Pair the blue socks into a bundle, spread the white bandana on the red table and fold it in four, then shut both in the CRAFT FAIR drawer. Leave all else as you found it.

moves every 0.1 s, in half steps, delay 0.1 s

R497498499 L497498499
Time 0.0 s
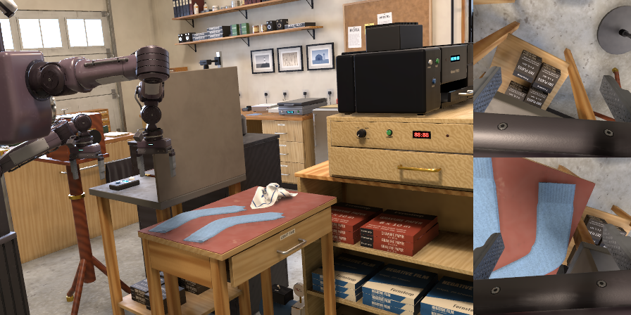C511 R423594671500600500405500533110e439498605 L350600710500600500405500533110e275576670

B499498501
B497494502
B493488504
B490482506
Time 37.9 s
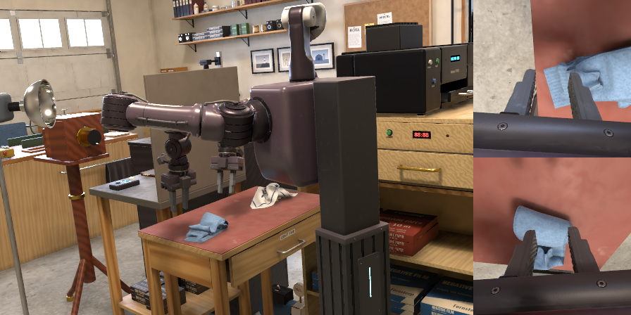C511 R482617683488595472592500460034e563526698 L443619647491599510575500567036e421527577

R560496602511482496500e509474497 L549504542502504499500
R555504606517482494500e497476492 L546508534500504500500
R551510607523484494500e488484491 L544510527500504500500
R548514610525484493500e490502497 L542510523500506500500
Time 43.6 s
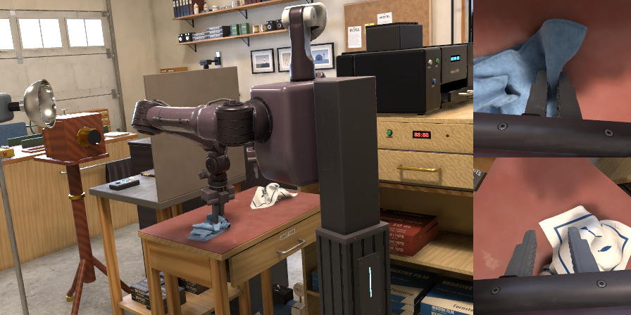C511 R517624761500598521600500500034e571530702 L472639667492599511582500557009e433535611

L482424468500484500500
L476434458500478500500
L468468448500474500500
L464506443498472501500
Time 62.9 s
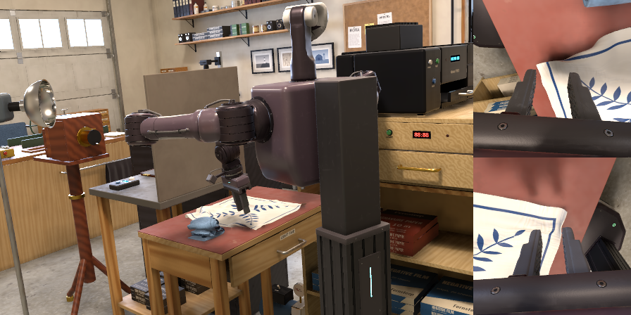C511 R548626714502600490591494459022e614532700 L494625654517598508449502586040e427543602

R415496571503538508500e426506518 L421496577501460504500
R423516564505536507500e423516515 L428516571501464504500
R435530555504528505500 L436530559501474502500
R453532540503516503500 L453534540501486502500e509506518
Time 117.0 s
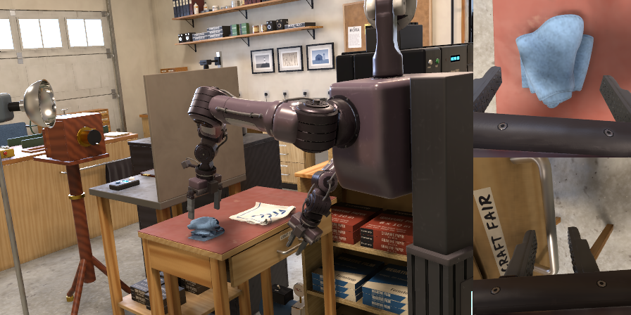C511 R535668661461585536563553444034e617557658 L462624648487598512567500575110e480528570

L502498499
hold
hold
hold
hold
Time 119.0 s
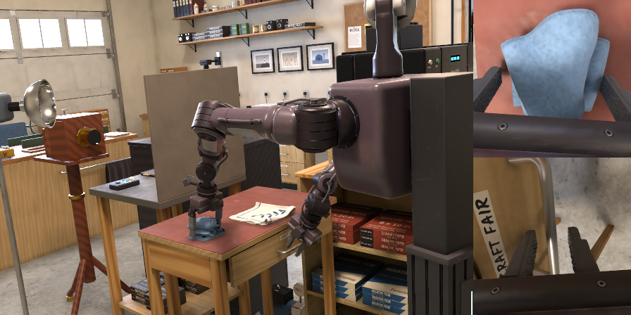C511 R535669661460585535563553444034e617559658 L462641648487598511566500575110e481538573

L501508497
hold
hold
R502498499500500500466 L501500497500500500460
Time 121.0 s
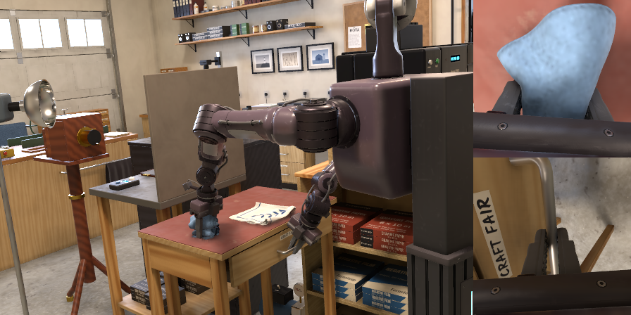C511 R535669661460585535563553444011e617559658 L462643648487598512567500575049e482540574

L503498497500500500490
L501498497500500500490
L501498497500500500490
L501500497500500500490
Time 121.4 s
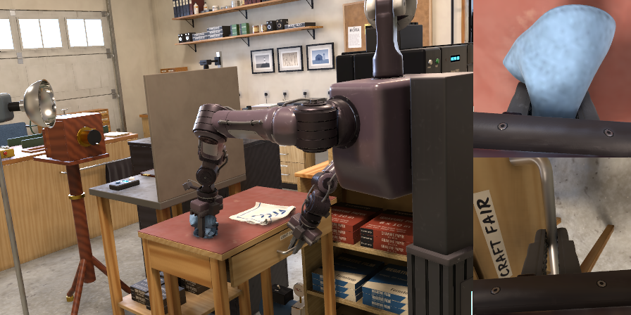C511 R535669661460585535563553444011e617559658 L462643648487599512567500575030e482540574

L501500497500500500490
L501498497500500500492
hold
hold
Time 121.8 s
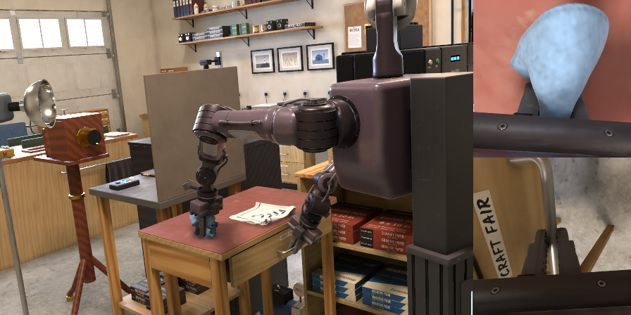C511 R535669661460585535563553444011e617559658 L462643648487599512567500575019e482540574

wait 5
R506500494 L502492499
R512500487 L502480499
R525500476 L503464497
R538500463 L506452494500498500500
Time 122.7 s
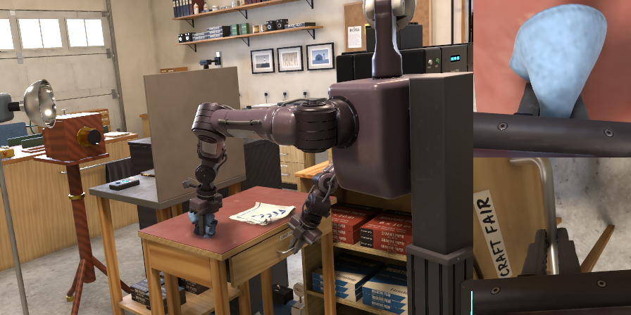C511 R535669661460584536563554444011e618559658 L461641648488599511567500575019e481539573

R551500452497500497500 L512446491500492500500
R561500444494500494500 L519448487497482499500
R570502434490500489500e543518502 L529454481496470495500
R578502427486500486500e545518501 L539460478495460491500
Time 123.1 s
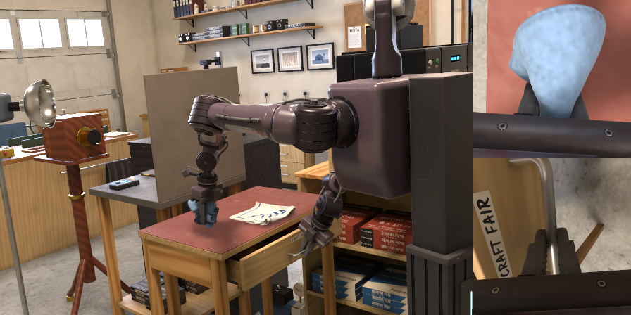C511 R546669652462586534564551443011e623559660 L464630647488599509559500581019e480533571

R584502421484500485500e537508502 L544464474495454491500
R586502420484500485500e530502502 L546466473495452491500
R586502420484500485500e528504501 L546466473496452489500e503486501
R586502420484500485500e525508499 L546466473496452489500e501476497
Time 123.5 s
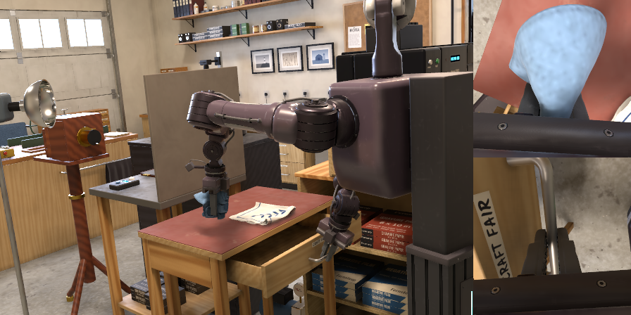C511 R562669637472592526569539439011e632561660 L473622642493600503528499596018e479531569

R581504424484500485500e523508498 L543470472497454491500e502480493
R577504430484500485500e518510498 L542474474499458492500e497480492
R566504440486500486500e516508498 L537484478500464494500e499488492
R555504451488500490500e512508498 L532492482501472497500e499488496
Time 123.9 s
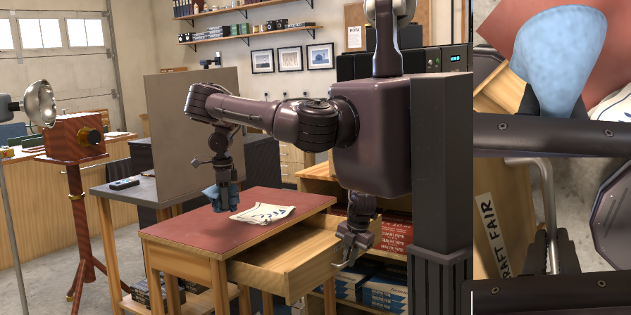C511 R578669623481597518573526436011e636562660 L482617637499600500495500600018e478525566

R538504465491502493500 L523496487500482500500e502492499
R527504475494502494500 L514496491500488500500e504494505
R516504486 L509498495
R513504489
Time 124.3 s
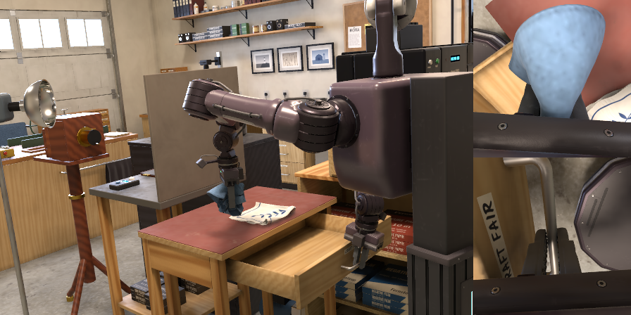C511 R583669618485598514573521435011e638563660 L486616634500600500482500598018e478523564

R511504490
L502496499
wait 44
R502498499500500500500
hold
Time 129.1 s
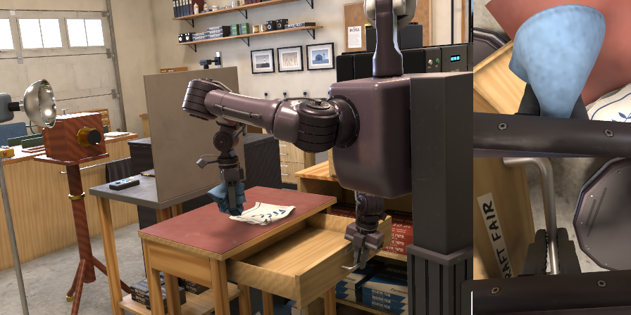C511 R583669618485598514573521435011e638563660 L486616634500600501482500598018e478523564

hold
hold
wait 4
R502500499500500500511 L503500497500498500500
R505502496497500499500 L514502491499490498500
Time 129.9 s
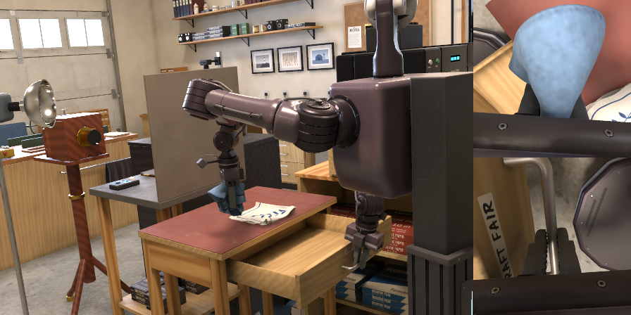C511 R583669618485598514573521435011e638563660 L486616634500600501482499598018e478523564

R508504493 L529506481501480496500
L552512468502464493500
L572518457504450492500
R501490497 L582528451504446492500
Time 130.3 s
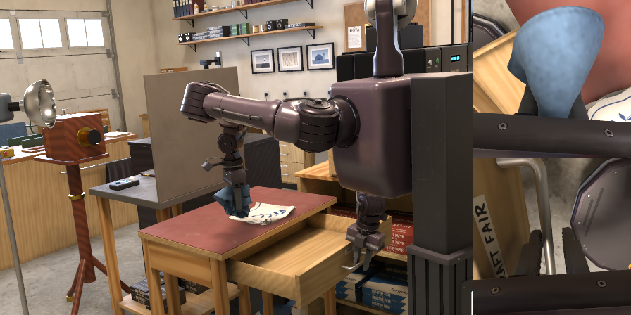C511 R584670618485598513574520435022e638563660 L493618631503600501467500594018e476525561

R503476497 L584538451505448490500
R505458496 L582552456505456492500e489536487
R509444495 L578566461506468494500e496542499
R511430496 L565582468504476494500e501550508
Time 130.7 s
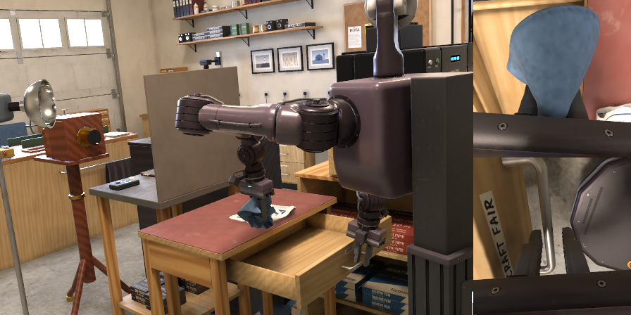C511 R585664617485598513573520435022e640561660 L511626621507599507435500576018e472533555

R515420501 L549592476502484495500e504552516
R516412509 L529598485501492497500e509556520
R513412519 L514598491502496499500e511554517
R499426532 L506584494
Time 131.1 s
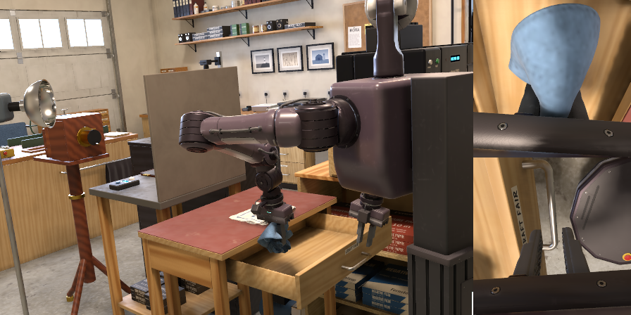C511 R588647618485598513573520435022e643552662 L522647616509599510426500567018e473544559

R485444546 L502564495
R470458558 L501548497
R462468565 L499538498
R460474565e501474502 L500530500
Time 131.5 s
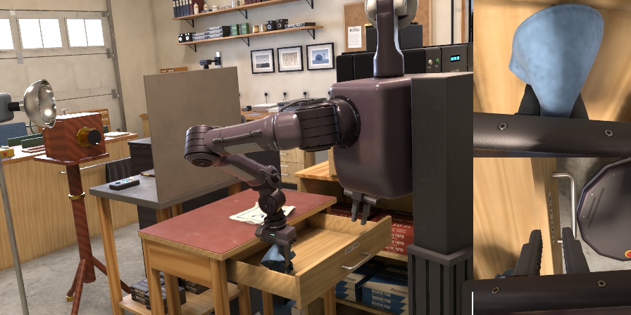C511 R585634627485598513573520435022e649542662 L523662615509599510425500567018e475553561

R462476560 L500526500
R471482544500500500500 L499520498
R484488525 L501512497500500500540
R493492511 L501504497500500500540
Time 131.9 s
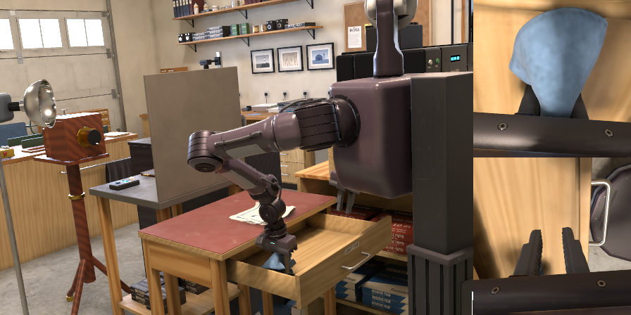C511 R577629640486598513573519435022e649538662 L523669615509599510425500567018e476556562

L501500497500500500540
L499498498500500500540
R499500498 L499498498500498500540
L499500498500498500540
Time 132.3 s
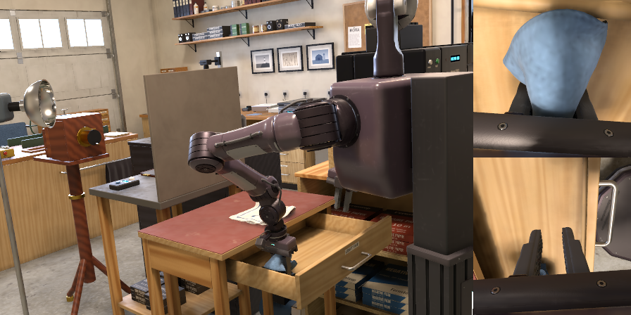C511 R576628642486598513574519435022e649537662 L523669615510599510426500567037e476557562

L501500497500500500528
hold
hold
hold
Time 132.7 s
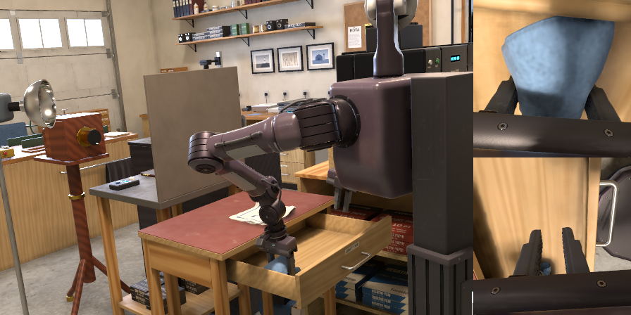C511 R576628642486598513573519435022e649538662 L523669615510599510425500566069e476557562

R500498500 L502496499
R492498513 L500486500
R480498533 L499472498
R464500560 L499450498e492470496
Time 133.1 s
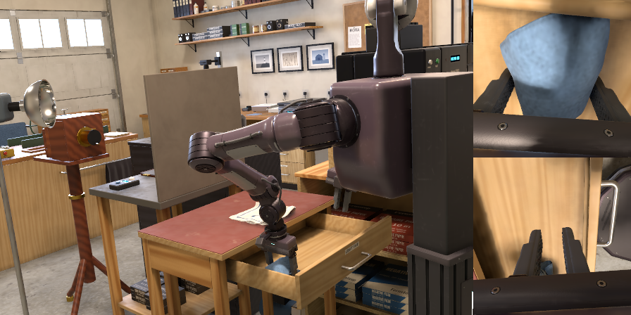C511 R575628643486598513573519435022e649537662 L523668615509599510425500567080e476556562

R449500584500500500514 L500432500500500500490e490458495
R438500594 L501418508500500500460
R432500595 L500412519500500500460
R426500588e429500502 L498406537500500500460
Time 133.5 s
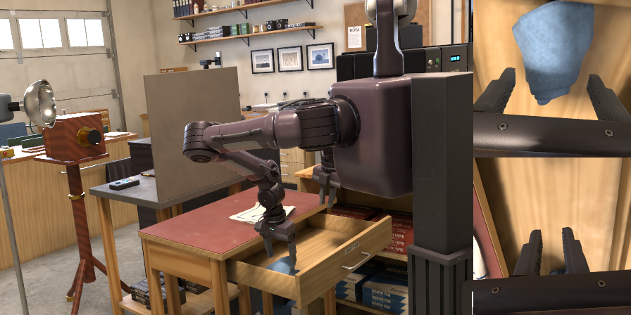C511 R564629660486598512574519435022e643537663 L523654616510599511425500566080e474548560

R422502579500500500518e416500498 L497404552500500500471
R429502568497500499500e417500494 L497416569
R439504556495500498500 L494436583501500497500
R455506542492500495500 L492464601505500496500
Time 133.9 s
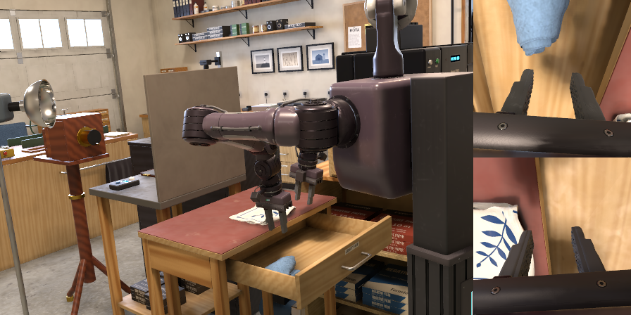C511 R547630678487599511574517435042e626537662 L522635627510599511425500566043e475539564

R471508525487500492500 L489492610507500495500e541500560
R479508518485500493500 L487506613508500493500e543508561
R484506514485500493500 L487508607508500493500e549514559
R490504508489500493500 L490510580507500495500
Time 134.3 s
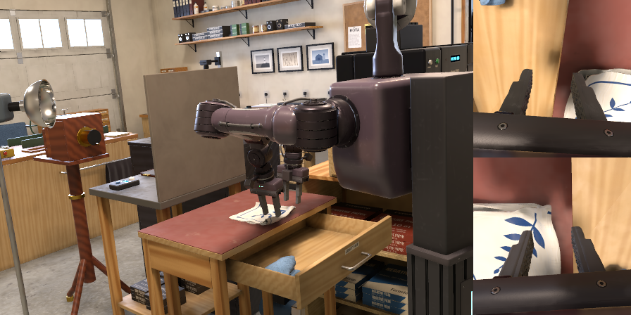C511 R539631686492600501575507434042e611539658 L519631651514598515425501566043e483538576

R493500505494500496500 L493506551506500498500
R498498501497500499500 L497502522
hold
hold
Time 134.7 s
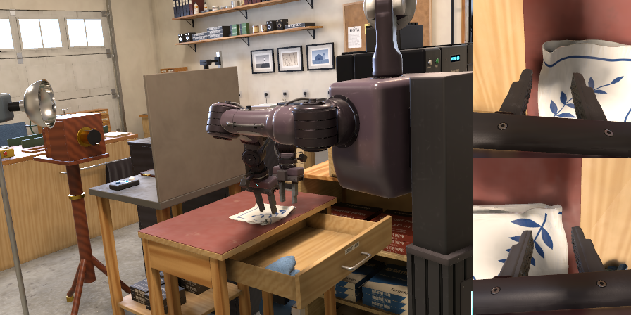C511 R537632688496600495575500434042e602541654 L517632664516597518425500567043e490540583

L499498498
hold
hold
R502498495
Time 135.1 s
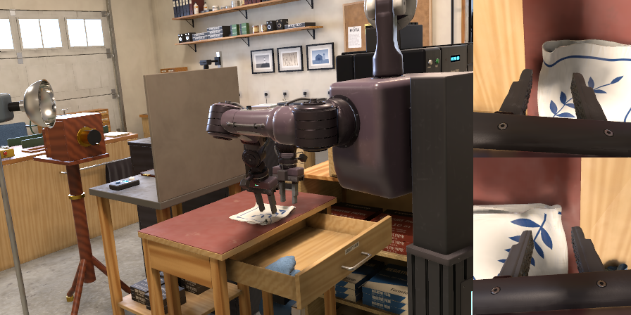C511 R537632688495600495575500434042e602541654 L517632664516597518425500566043e489540582

R504498494
hold
hold
hold
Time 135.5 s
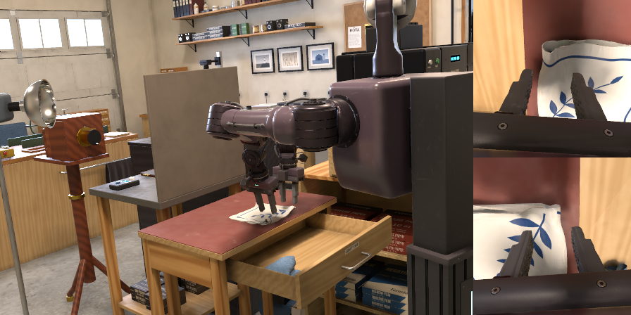C511 R537632687495600495575500434042e602541655 L517632664516597518425500566043e489540582

R503504497 L501504497
R502510495 L501512497
R502522495 L501522497
R503530497 L501530497
R503534497 L501534497
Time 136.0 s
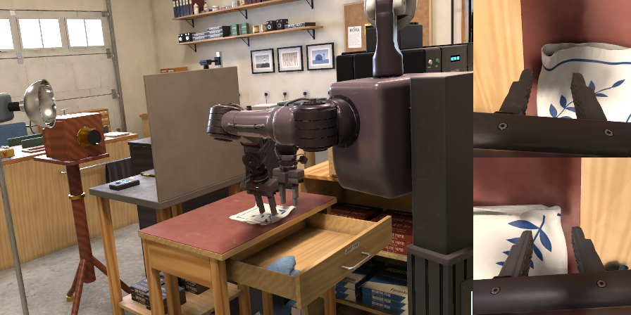C511 R537635687495600495575500434042e602543654 L517635665516597518425500566043e490542583

R501532497 L501532497
R502526495 L501522497
R502514499500500500471 L499514498500500500471
R494506506 L491506505
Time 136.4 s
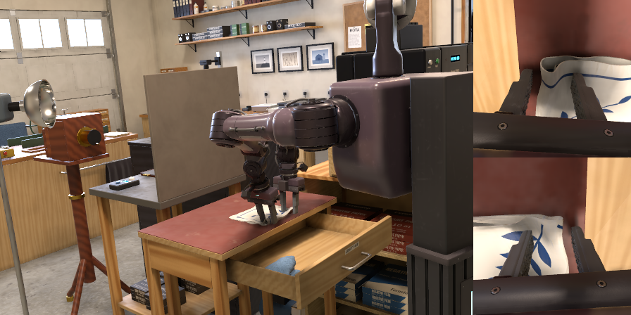C511 R537642687495600495575500434042e600547653 L517642664516597518425500566043e491545584

R487502511 L483504512
R488502509 L487504511
hold
hold
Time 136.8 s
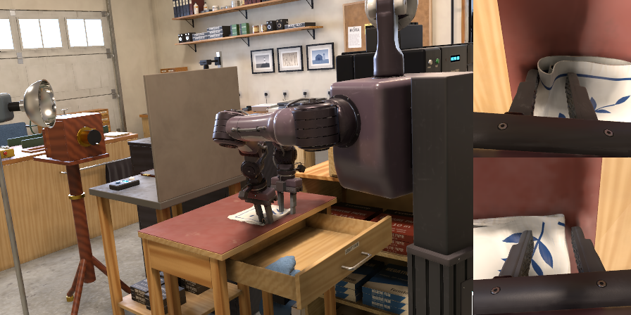C511 R535643690495600495575500434041e594549649 L514642667516597519425500566023e493546585

L502504495500500500493
L501504496500500500493
R506502494500500500490
R506502494500500500493
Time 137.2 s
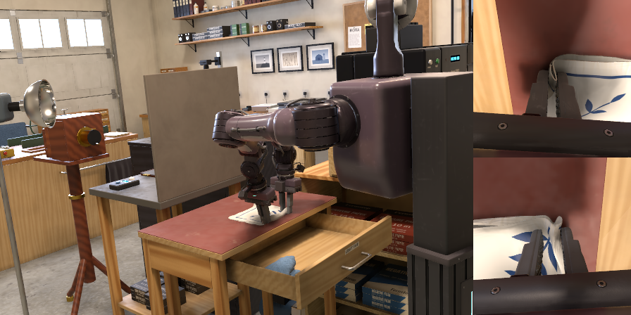C511 R534643690495600495575500434013e593549648 L514642667516597519425499567008e492546585

R504502494499500498493
R504502494499500498493
hold
hold
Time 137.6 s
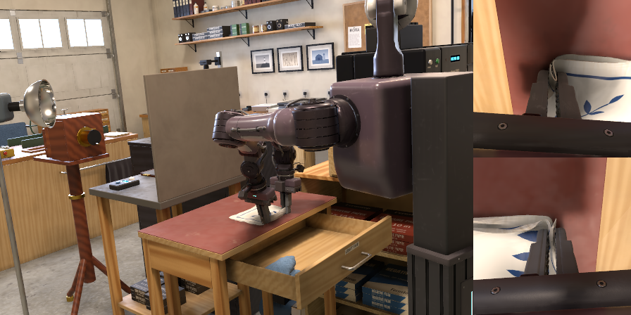C511 R534643690495600495575500434005e593549648 L514642667516597519425499567008e492546585

hold
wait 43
L501498497500500500500
hold
hold
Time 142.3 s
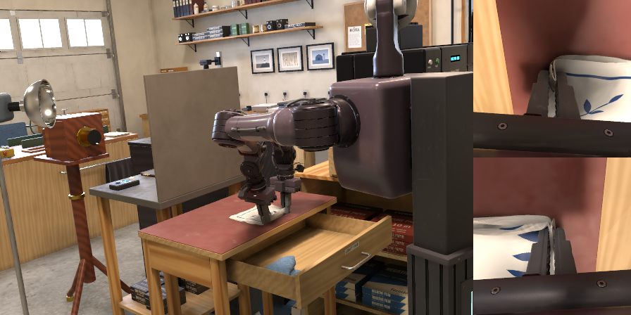C511 R534643690495600495575500434005e593549648 L514642667516597519425500567007e492546585

hold
hold
L501498497
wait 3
L501500497500500500506
hold
hold
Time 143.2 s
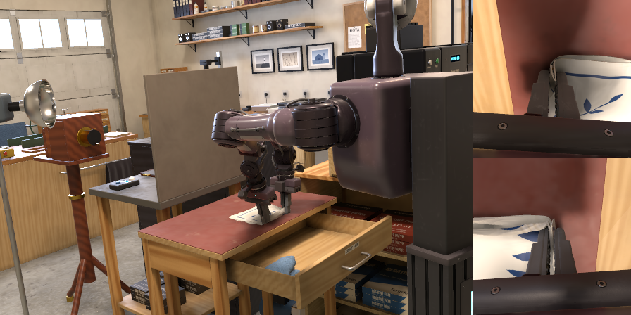C511 R534643690496600495575500434005e593549649 L514642667516597519425500567006e492546585

hold
L502500499500500500494
L502498499500500500494
L501498497500500500494
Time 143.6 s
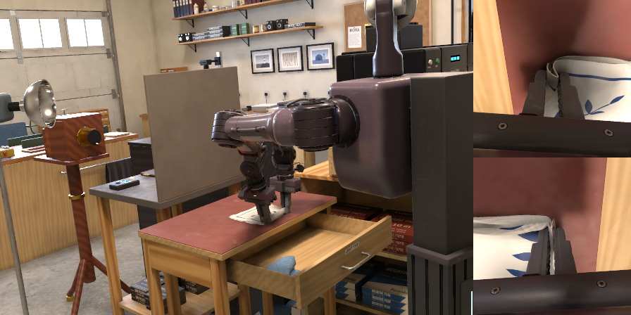C511 R534643690496600495575500434005e593549649 L514642667516597519425500567012e492546585

hold
hold
hold
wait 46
R508488493 L503492497
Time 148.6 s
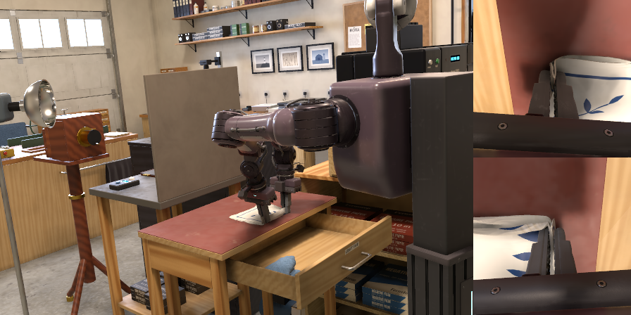C511 R534643690496600495575500434005e593549649 L514642667516597519425500567005e492546585

R511474490 L505480492498500501500
R516452486 L510456488
R521432482501502502500 L515434484501500502500
R525420476504502505500 L522422477504500505500
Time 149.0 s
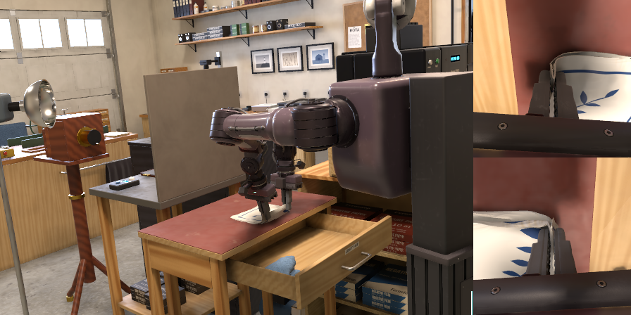C511 R535638689496600495575500434005e598545652 L515637666516597518425500567004e491543584

R528416471506500506500e572440529 L528418473506500506500
R533416467509500507500e576440522 L533418469509500507500
R538418463510500509500 L537418466512500510500
R541422460510498511500 L540422462513500512500e488458479
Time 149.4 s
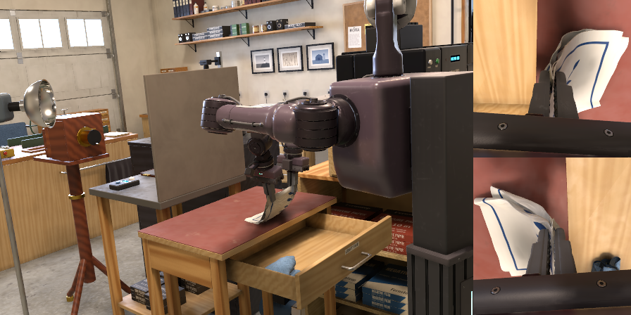C511 R541619683491600500574507433005e616532660 L521620661512597523425493566004e485534578

R543430459513498512500 L543430461513500512500e494458483
R545454458514500514500 L545454458514500514500
R543480459514500514500 L541480462514500514500
R528514473514500516500 L528514473514500516500
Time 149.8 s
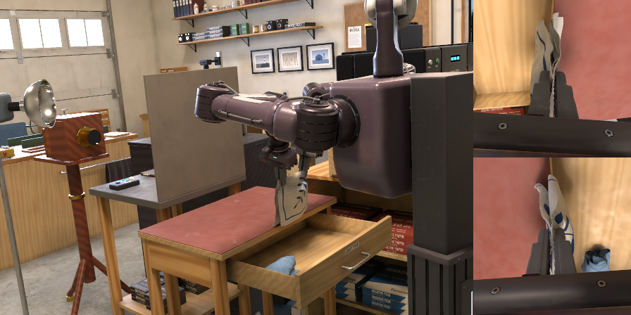C511 R551605675481598510573521435005e637526662 L530605652502594533427479565004e483526573

R512544485518500519500 L514544486518502519500
R497564499517500517500 L498564501518502519500
R488570509514500516500 L487570511514500516500e512532521
R478572516512500515500 L478572516511500513500e511532519
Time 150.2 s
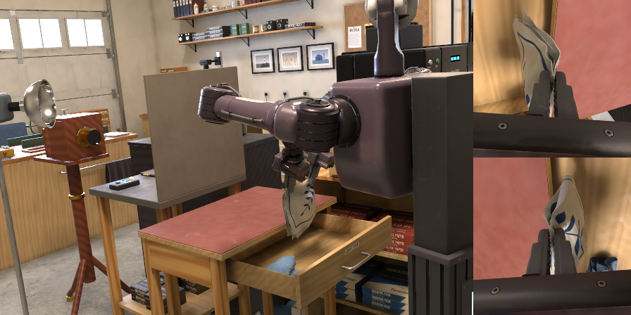C511 R554613672468592522569538439005e648533662 L534613649489589544431461561004e485529576

R477570519510500511500 L476570517510500509500
R488568509 L486568509
R502566495500498500500 L502566493
R520564478496498495500 L522562477496500495500
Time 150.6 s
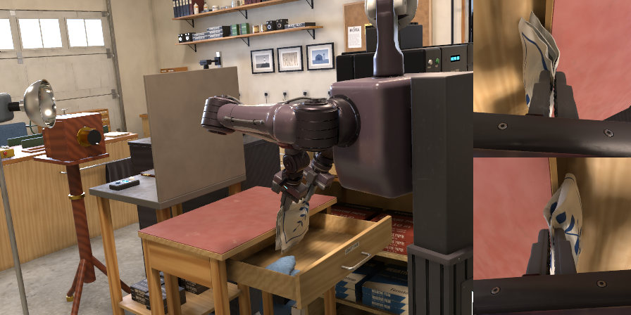C511 R550629675461588528565548441005e648541662 L530629653483585550434453559004e487537579

R536562464490500489500 L537562466490500489500e510534509
R544562457484500485500 L545562458485500482500e504532505
R546560456482500479500 L547560453482500479500
R546560456479500476500 L546562456479500476500
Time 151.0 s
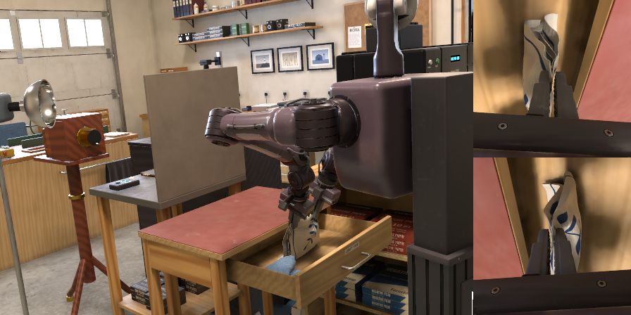C511 R557644669468592521569538438005e647547662 L537644647490589544431462561004e488545581

R544564457476500475500 L545564458476500475500
R541566462475500473500e456520501 L541564460476500475500
R540564462478500474500 L538562463478500474500
R531556468485500482500 L531558468484500480500
